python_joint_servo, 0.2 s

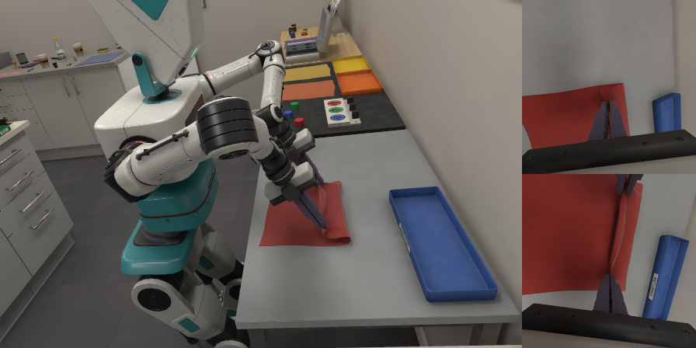R joints 121 26 -129 129 67 -60 20, 437 -119 44, 46 -2 -89, 89 -3 46, 2. L joints 104 26 -111 124 -116 75 12, 446 72 46, 47 -1 -88, 88 -3 47, 6. Torso joints 334. Base. Camera 423 -885 672, -13 85 -51, 99 6 -15
right.servo_j([2.108, 0.449, -2.252, 2.248, 1.173, -1.055, 0.349])
right.gripper.move(0.002)
left.servo_j([1.811, 0.451, -1.931, 2.158, -2.031, 1.310, 0.208])
left.gripper.move(0.006)
torso.move(0.334)
base.move(0.000, 0.000, 0.000)

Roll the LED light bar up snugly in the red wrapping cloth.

right.servo_j([2.050, 0.441, -2.263, 2.276, 1.048, -1.091, 0.442])
right.gripper.move(0.015)
left.servo_j([1.779, 0.438, -1.966, 2.188, -2.124, 1.317, 0.279])
left.gripper.move(0.021)
